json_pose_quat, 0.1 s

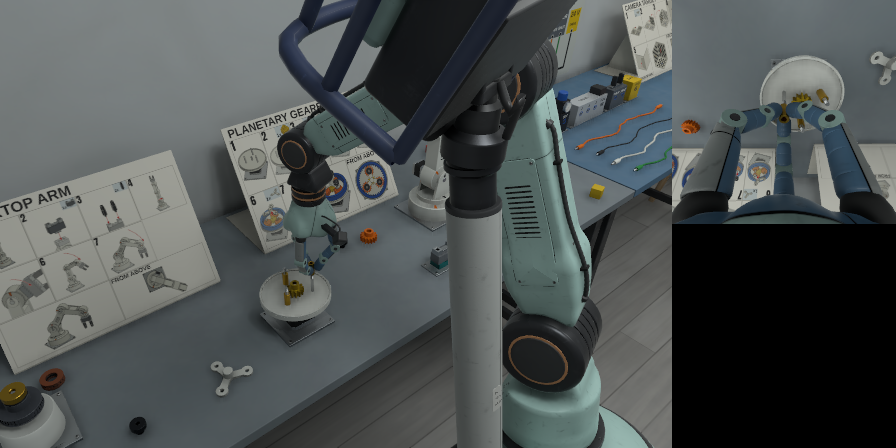R 381 127 919, 1 0 -100, 50 87 1, 7, tips 0 -11 146, 10 6 146, -10 6 146. Base. Camera -298 575 1586, 65 -49 -58, -61 -80 -1
{"arm": {"position": [0.381, 0.127, 0.919], "rotation": [0.003, 0.258, 0.966, 0.003], "gripper": 0.007, "thumb": [0.000, -0.011, 0.146], "index": [0.010, 0.006, 0.146], "middle": [-0.010, 0.006, 0.146]}, "base": [0.000, 0.000, 0.000]}

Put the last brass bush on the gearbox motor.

{"arm": {"position": [0.380, 0.127, 0.914], "gripper": 0.000, "thumb": [0.000, -0.002, 0.141], "index": [-0.001, -0.001, 0.140], "middle": [-0.001, 0.000, 0.141]}}
